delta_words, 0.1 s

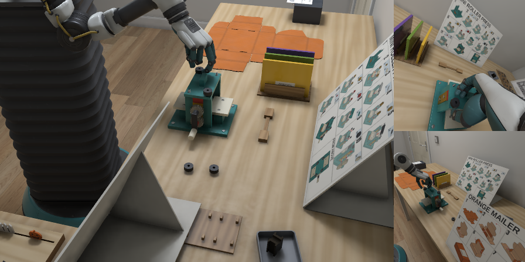R -1 580 1051, -1 100 0, 79 0 -62, 30, tips 14 25 124, 24 69 125, 7 71 125, -10 40 62, -22 40 57. Base. Camera 720, -1 61 79, 100 1 0

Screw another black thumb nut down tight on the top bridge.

R right 2 down 1 near 1 ccw 27 open 1t500500500i500500500m500501501r500500502l500500502 B500500500
